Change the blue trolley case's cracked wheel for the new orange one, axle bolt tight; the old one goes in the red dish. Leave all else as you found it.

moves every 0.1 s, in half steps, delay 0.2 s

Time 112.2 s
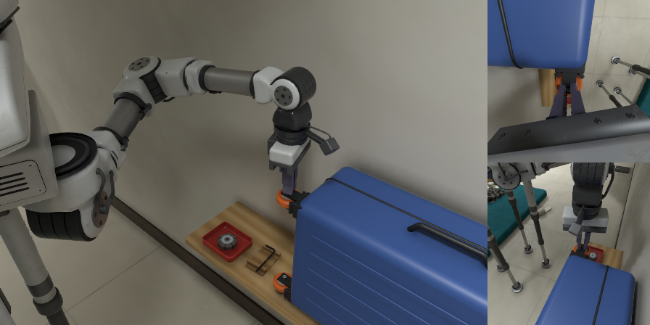C535 R525639421501600500436500423009e448595466

R500500500502628501500e498492499
R500500500502628501500e501494498
R500500500502628501500
R499500502502626501500e500500500
R499500502502626501500e501496498
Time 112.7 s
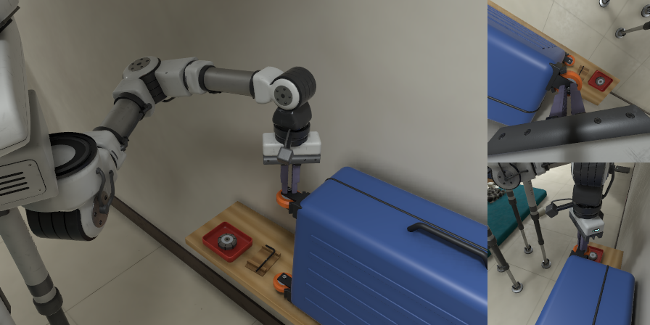C535 R525639421501600500402501522009e448594466

R499500502504628502500
R500500500504628502500e503498499
R500500500502628501500e498494499
R500500500502628501500
R499500502502620501510
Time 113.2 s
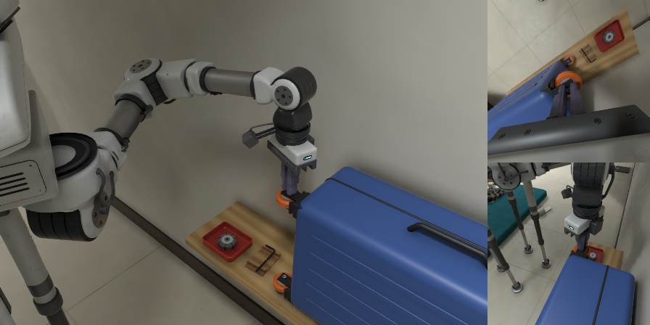C535 R525639421500600500475500597009e448594466

R500500500502580501507
R500500500500536500500
R500500500500510500500
hold
hold
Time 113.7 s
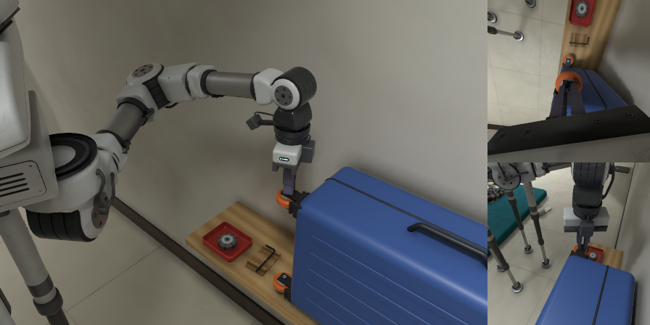C535 R525639421500600499534500594017e449598467

hold
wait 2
R500500500500452500500
R500500500500406500500
R500500500500380500500
R500500500498380499500
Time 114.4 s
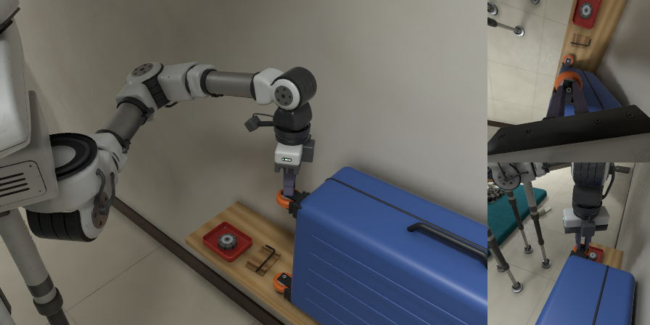C535 R525639421500600500504500600016e449596466

R500500500499380497500
R499500502498380499500
R500500500498378499500e489456490
R500500500498378499500
R500500500498380499500
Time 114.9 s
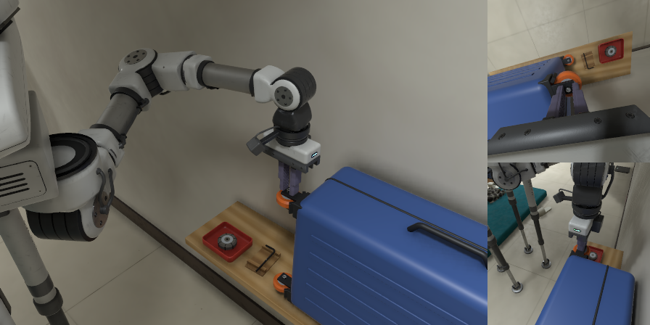C535 R525639421500600500416500554016e446587465

R500500500498380499500e497488496
R500500500498378499500e499494497
R501500498498378499500e499504502
R500498500500378500500e500500500
R500498500498380499500e498496499
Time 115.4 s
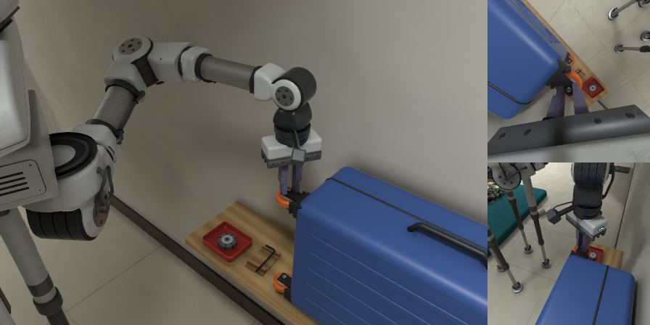C535 R525639421500600500411500454016e445582463

R500500500498380499500e500500500
R500500500498380499500e497500501
R500500500500378500500e503510504
R500500500500386500484
R500500500500424500500
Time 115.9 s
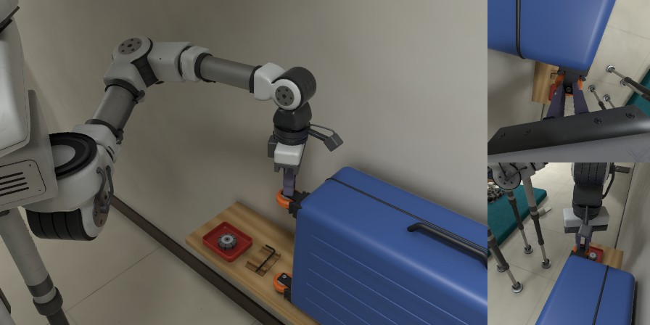C535 R525639421500600500495500400016e445582463

R500500500500464500500
R500500500
hold
hold
hold
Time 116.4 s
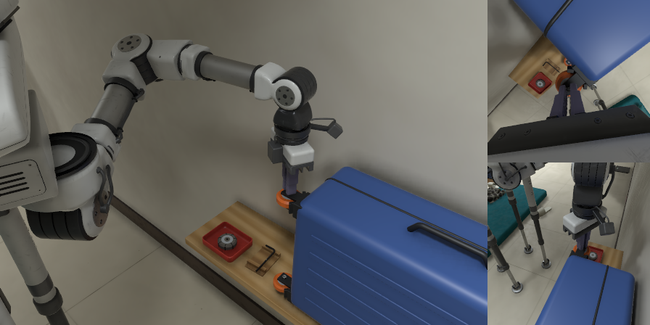C535 R525639421500600500530500405008e445580463

hold
R500500500500546500500
R500500500500592500500
R500500500502616501500
R500500500502616501500
R500500500502618501500
R500500500500618500500
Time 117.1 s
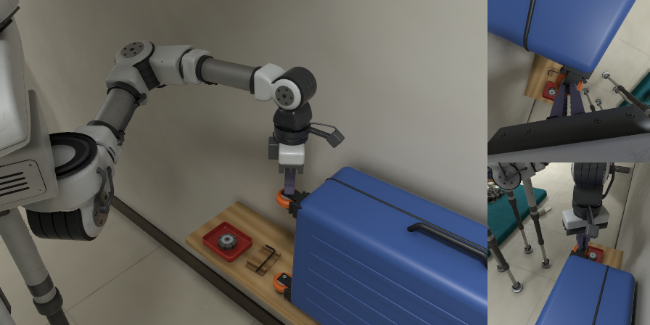C535 R525639421500600500471500404008e447587465

R500500500500618500500e509544509
R500500500502618501500e508534506
R500500500502618501500e500500500
R500500500502618501500
R500500500502618501500e499504502
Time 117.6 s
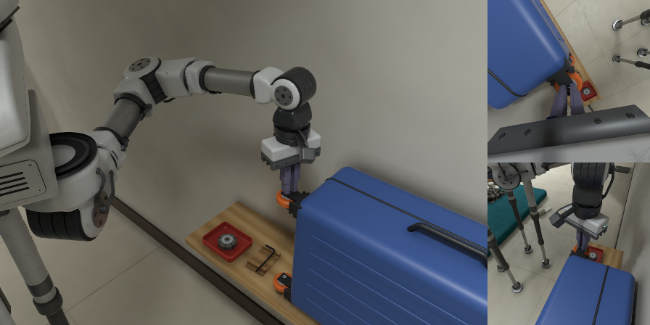C535 R525639421500600500403500475008e448594466

R500500500500500500500e500500500
hold
hold
hold
hold
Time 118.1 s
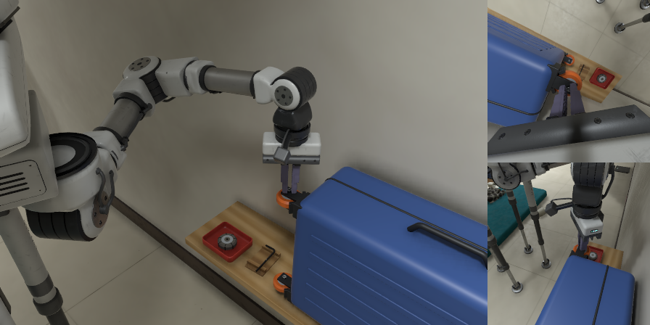C535 R525639421500600500400500504008e448594466

R500500500500500500510
hold
hold
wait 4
R500492500
R499480502500498500518
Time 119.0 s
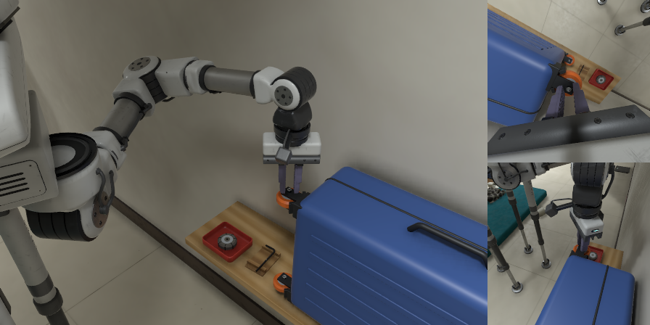C535 R525639421500600500400500504018e448594466

R497480512500490500500
R493492530500476500500
R484514559499452502500
R474532587498428504500
R468550600498410504500
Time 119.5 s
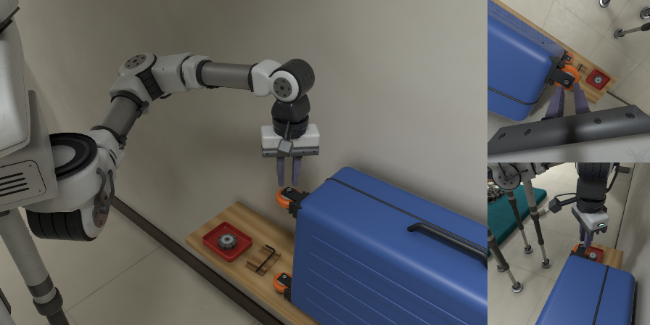C535 R523637426500600500401500488033e444592466

R469566598498398504500
R475588577496394503500
R484606552496392503500
R493620525495394502500
R497626505496398500500
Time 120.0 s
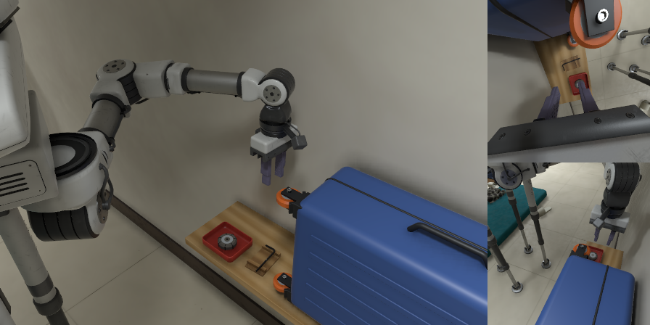C535 R517655447498600496445495417036e430598469

R499630497496402500500
R500630496496402498500e494570504
R502630496496402498500
R502628496496402498500
R504618497496410498500
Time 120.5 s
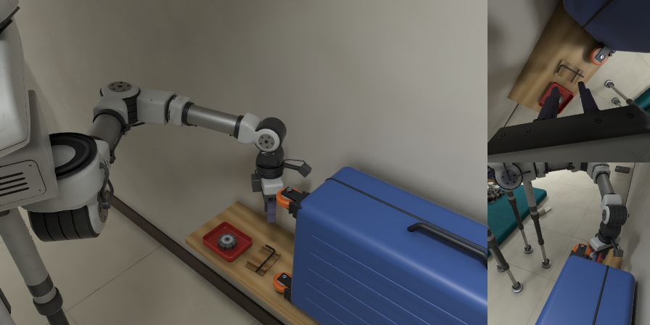C535 R517688447502600492528492404036e429614470

R504600497497424496500
R504574497499444497500
R503548499499462497500
R504526500501478498500
hold
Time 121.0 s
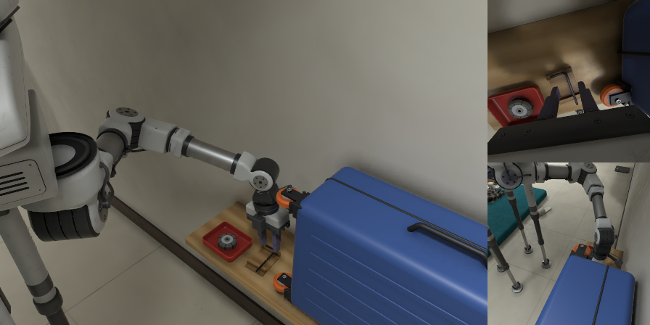C535 R517710446508599493576490436036e428627469

hold
hold
hold
R501516498500500500481
R502532496
R502538496
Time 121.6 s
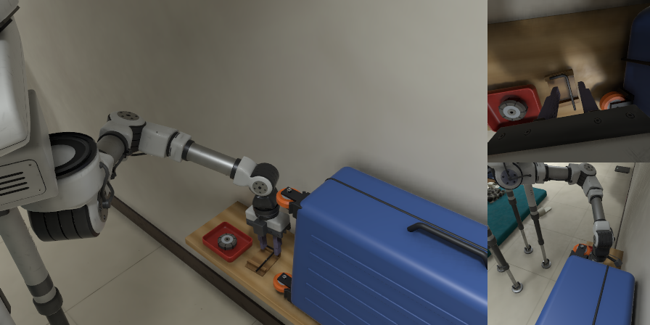C535 R518713446508599494579490439036e428629468

R502530496
R501518498
hold
hold
R500500500500502500483
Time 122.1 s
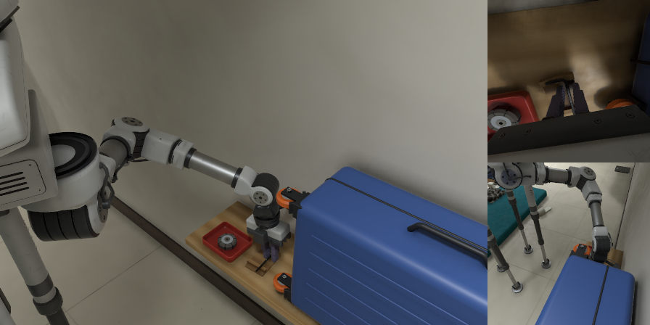C535 R518719445508599494579490440017e430632468

hold
R500500500500500500500
hold
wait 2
R499484502500500500506
R496464503500502500500
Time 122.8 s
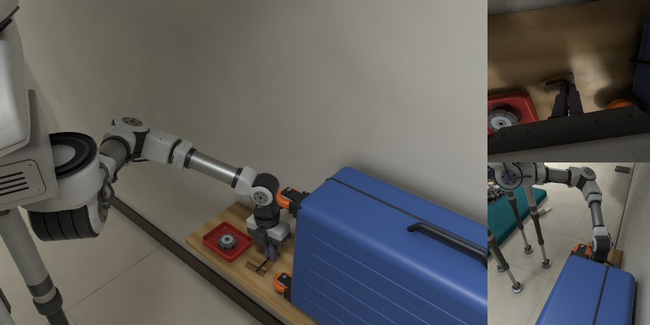C535 R518719445508599494579490439005e430632468

R488430503500514500500e481464507
R479404501501530503500e476446509
R472384498503550504500
R467380495503564504500
R463380494503570504500
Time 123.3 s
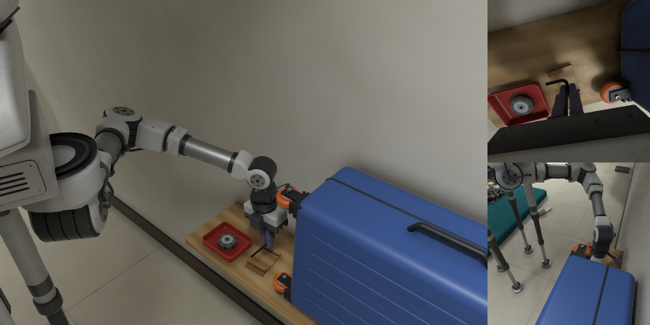C535 R514701446506600493566491425005e425621469

R463380494503570504500
R467380485504574502500
R472382471505578503500e483440494
R481394447505582503500
R491410425505584503500
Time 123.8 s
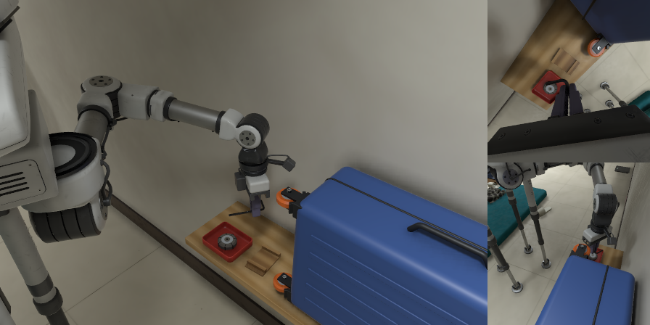C535 R506670443501600495509495401005e419602469

R502432402504582500500
R511450392503576499500
R514466400503562499500
R512476417503548499500
R508486440501534498500
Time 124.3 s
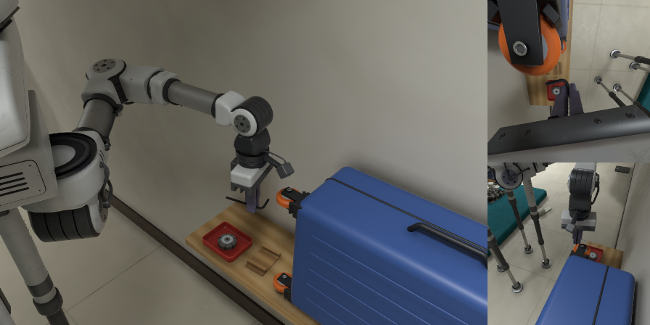C535 R506654420499600499445499416005e430594468

R506492463500522500500
R503496484
hold
hold
hold
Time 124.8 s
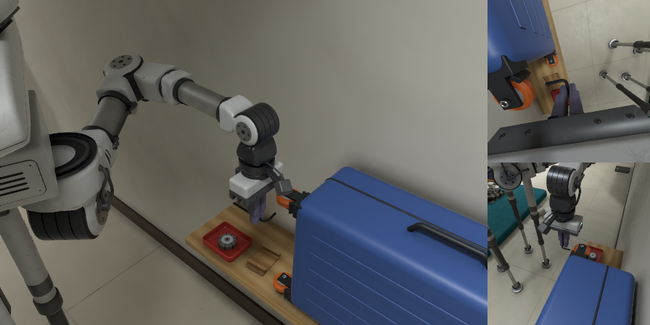C535 R507651412499600500432499427005e437593468

hold
R513500510499500497500
R524498520497500496500
R525490523497500496500
R517480515
R509474509
R505472504
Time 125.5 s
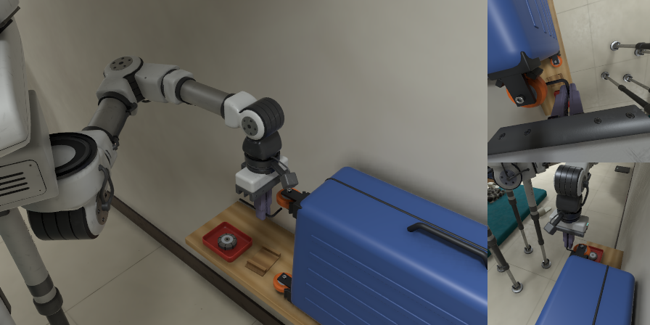C535 R511650415501600498432500427005e437593468

R505470504
R507468508
R510472511
R511474514
R512470512499500497500
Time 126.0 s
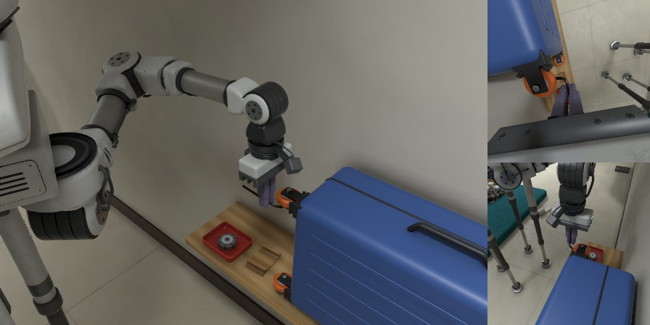C535 R513643417501600498432500427005e437590467

R511464510497500496500
R506456505496496494500
R501456503494486493500
R493466501495458496500
R490480502497430496506
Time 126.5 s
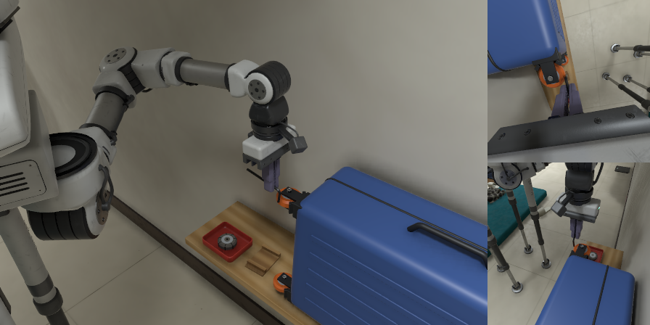C535 R515633419505600496434500425004e435588466

R488486503497412496500
R486488502497412496500e469462486
R488492503499432497500e483486494
R493496501498456499500e498512504
R497498501500478500500
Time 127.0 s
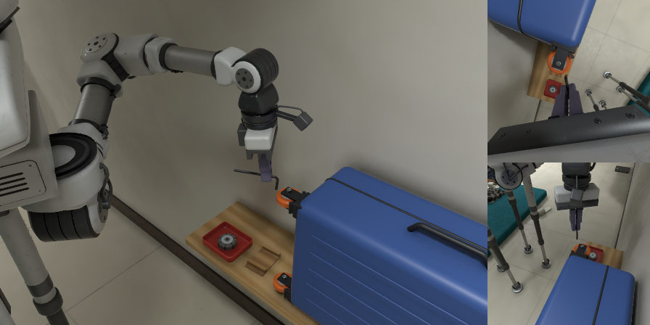C535 R512629420510600499493500400004e428580464

hold
hold
R500500500500500500500
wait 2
R502502501500500500490
R506502501499500497500
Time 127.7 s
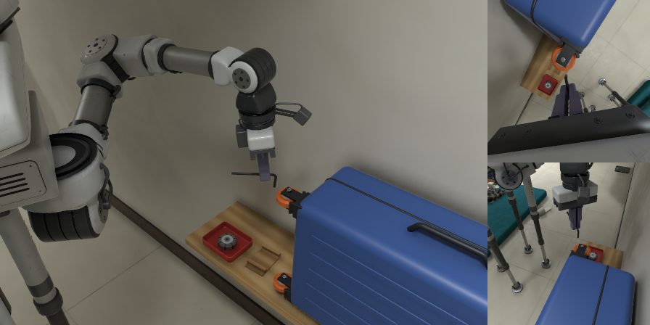C535 R512629420510600500503500400004e429581464

R511502501500500496500
R513502500500500496500
R515502501500500496500
R515502501500500496500
R513502500501500494500
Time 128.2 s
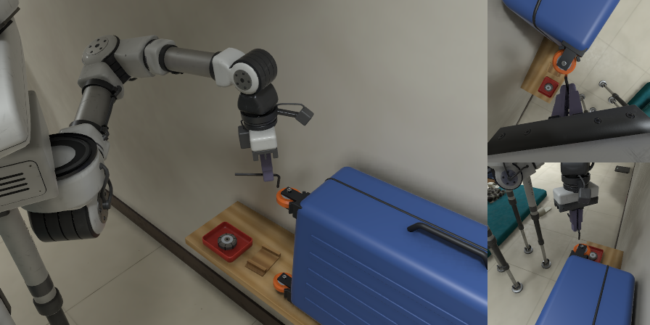C535 R514630420512599500503500400004e430582465

R513504500
R513504500500500496500
R513502500500500496500
R513502501500500496500
R511504501500500496500
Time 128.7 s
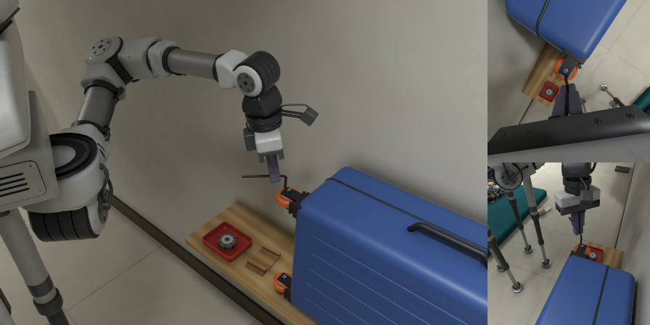C535 R518630420517599500504500400004e431582465

R506506501
R502508501
R499508502
R499510502
R500500500
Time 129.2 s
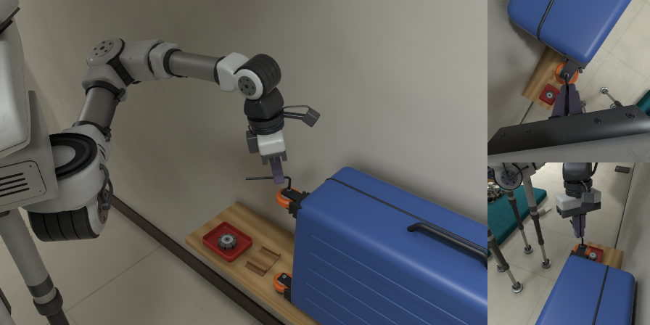C535 R519632420519598500503499400004e431583465

hold
hold
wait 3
R499500502500502500500
R498502504500514500500
R497502507500528500500
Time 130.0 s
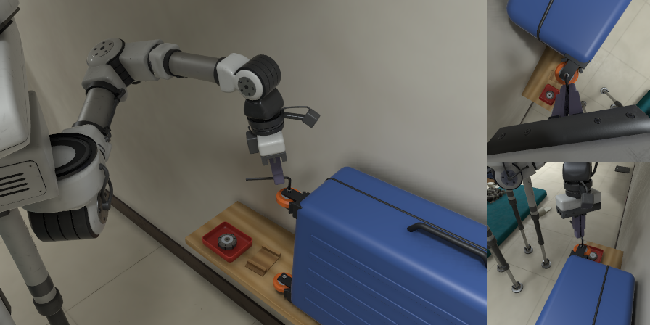C535 R519632420519598500503499400004e431583465

R497504507502536501500
R499506506501540503500
R502506505501540503500
R503504508501542503500
R504504511501542503500
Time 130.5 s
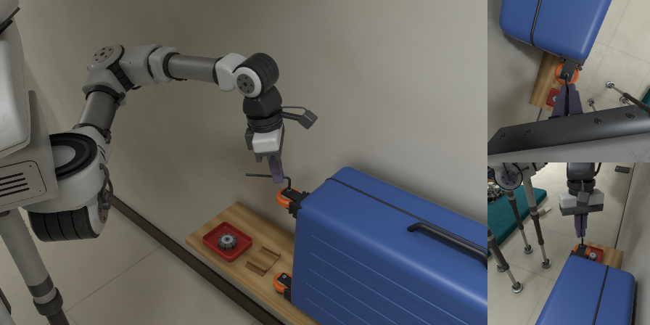C535 R519632422519598495477500403004e430589467

R503504512501542503500
R501504512502540501500
R500504509502540501500
R501504507502540501500
R504504506501540503500
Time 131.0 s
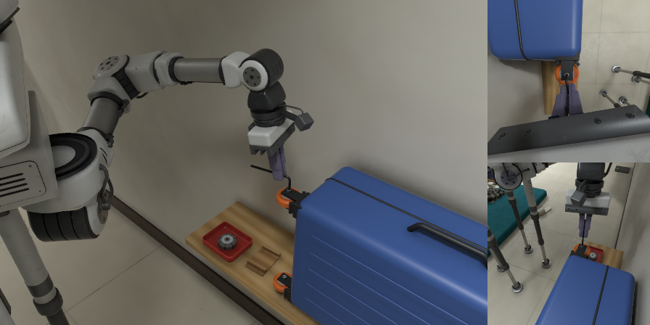C535 R520632424516598489445500417004e432595468

R504504506501542503500
R498500499500492500500
hold
hold
hold
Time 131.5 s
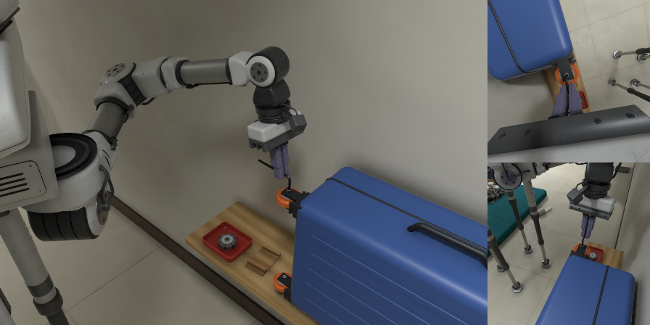C535 R521632424515598487433500426004e432596468

hold
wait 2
R500502500
R500504500
R500504500500502500500
R501504503500510500500
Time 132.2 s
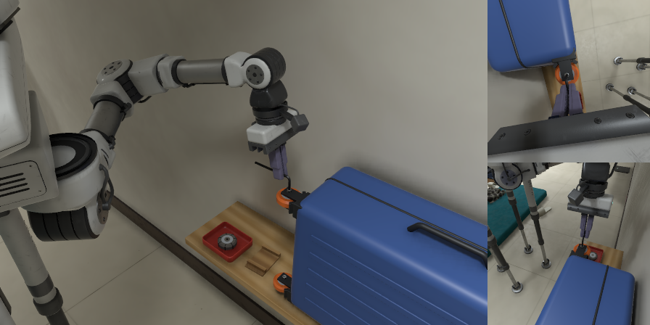C535 R521632424515598487434500424004e433596468

R503504504500518500500
R503504504502524501500
R503504504502522501500
hold
hold
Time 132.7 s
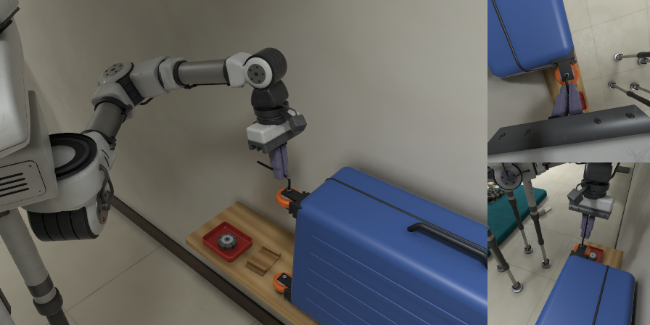C535 R521632425514598485426500433004e434598469

R502504501500516500500
R503504504500524500500
R503504504500522500500
hold
hold
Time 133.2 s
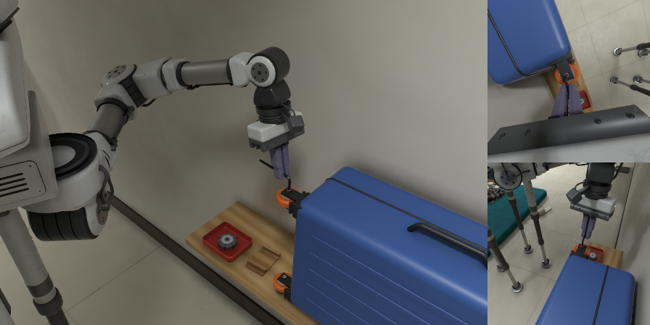C535 R521632425512598484419500441005e435599469

R502504501502504501500
R500504500502494501500
R498504499500484500500
R496504498501478498500
R496504498500478500500
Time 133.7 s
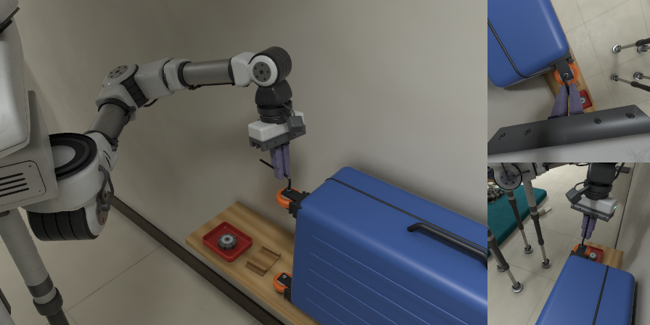C535 R521632425512598484421500439004e435598469

R496502498500486500500
R498498499
R500494500
R500488500
R500486500
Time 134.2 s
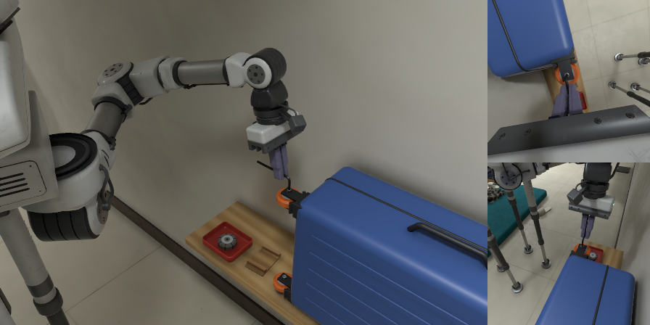C535 R521632425515598486429500430004e433597469

hold
hold
hold
R498500499500484500506
R495500502500466500500
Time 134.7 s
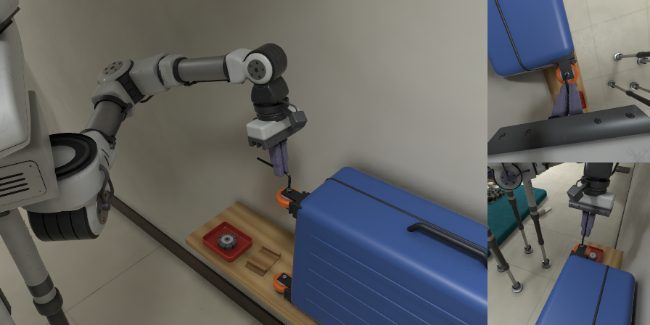C535 R521630425514598486429500430004e433596468

R491500505500438500500
R488500507499416502500
R486500507499402502500
R486500507499398502500
R486500507500406500500
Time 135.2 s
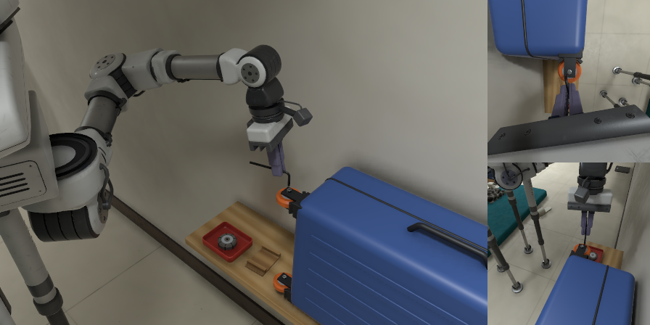C535 R519630426518598494468500405004e428588467

R486504507500418500500e496470489
R489516504500444500500e505510504
R495530502500470500500e509526509
R497538501500488500500e506524507
R501536498
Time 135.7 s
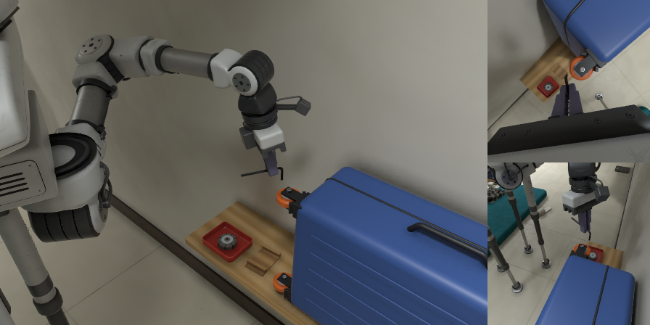C535 R516633427517598506534500406004e427583465

R504524491
R508512484
R509502476
R512500470
R512500470
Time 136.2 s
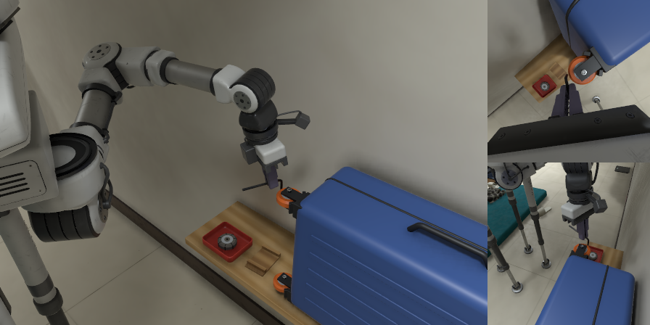C535 R517639425517598507537500407004e429585466

R510498474498502499506
R505484485
R503472495
R494474513499496502500
R486492529497492501500
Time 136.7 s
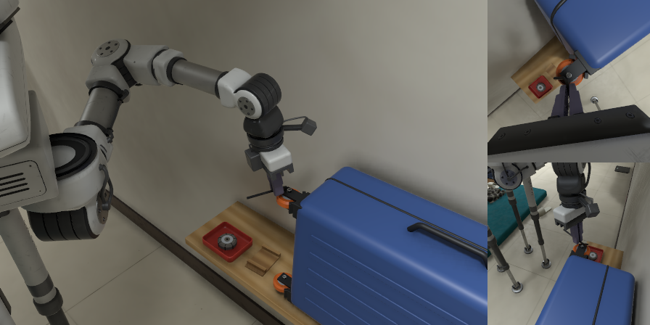C535 R519637419517598507537500407005e433583465

R475524559496488498500
R466554581495482497500
R465582589495476497500
R472602579495474497500
R485622555495474496500
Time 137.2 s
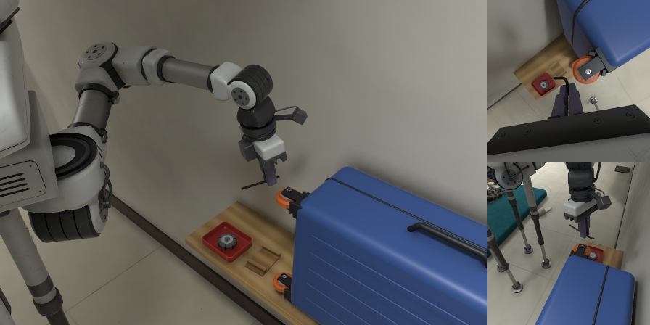C535 R513641432517598505546497411005e420590467

R500632533494474495500
R509638518495476496500e501580512
R511638514495476496500
R512638512496476494500
R512634512496476494500
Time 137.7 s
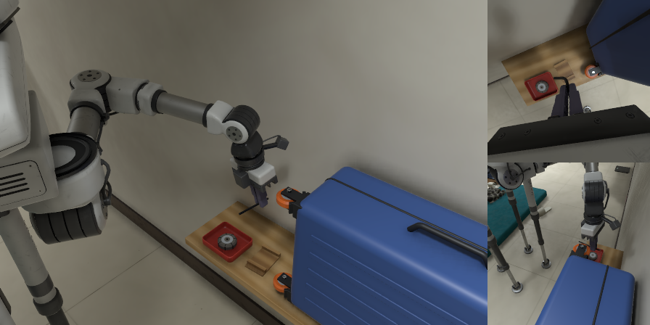C535 R512673442519598504564491424005e416608469

R511620510496478494500
R512602508496482494500
R510572507497488496500
R509544504498492499500
R505518503
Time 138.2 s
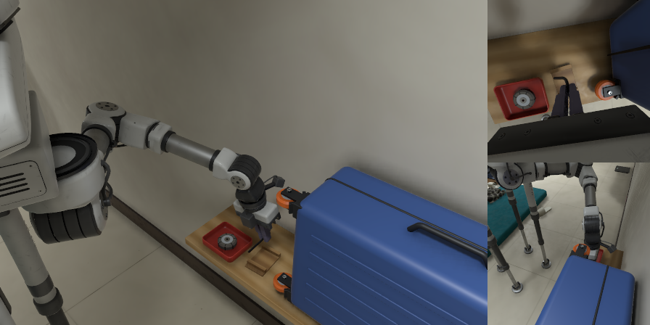C535 R515703445523597505576485437005e418626468

R502506501
hold
hold
hold
R500510504503500504500
R502522510507498508500
